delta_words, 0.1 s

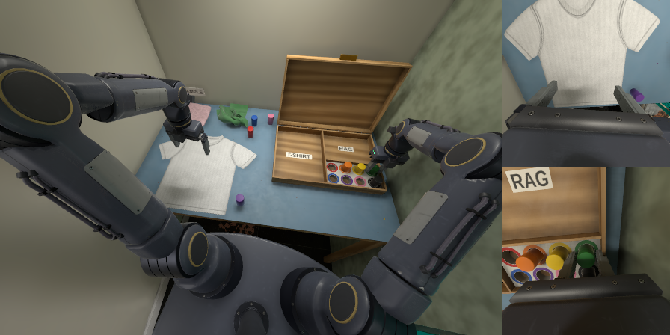R 507 657 414, 0 100 0, 99 0 -14, 37. L -215 532 431, 0 100 0, 96 0 -29, 110. Base. Head 17 57. Camera 706, 0 84 54, 100 0 0

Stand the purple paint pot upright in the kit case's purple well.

R up 17 L right 0 tipaway 0
